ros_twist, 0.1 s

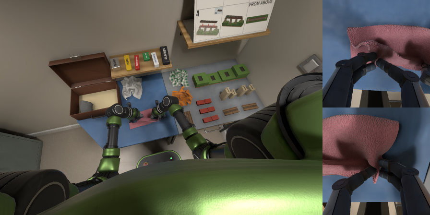R 412 -70 30, 0 4 -100, 1 -100 -4, 3, tips 0 -9 141, 12 12 147, -12 10 145. L 427 79 61, 4 -5 -100, 6 -100 5, 0, tips 0 8 142, 12 -7 145, -12 -7 144. Base. Camera 91 -14 939, 40 -10 -91, -24 -97 0

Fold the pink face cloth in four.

right_twist: {linear: {x: -0.001, y: -0.001, z: -0.005}, angular: {x: -0.05, y: 0.01, z: 0.03}}
right_gripper: {position: 0.000}
right_thumb: {thumb_x: 0.000, thumb_y: 0.000, thumb_z: 0.000}
right_index: {index_x: 0.000, index_y: 0.000, index_z: 0.000}
right_middle: {middle_x: 0.000, middle_y: 0.000, middle_z: 0.000}
left_twist: {linear: {x: -0.035, y: -0.001, z: -0.059}, angular: {x: 0.11, y: 0.08, z: 0.03}}
left_gripper: {position: 0.000}
left_thumb: {thumb_x: 0.000, thumb_y: 0.000, thumb_z: 0.000}
left_index: {index_x: 0.000, index_y: 0.000, index_z: 0.000}
left_middle: {middle_x: 0.000, middle_y: 0.000, middle_z: 0.000}
cmd_vel: {linear: {x: 0.000, y: 0.000}, angular: {z: 0.00}}
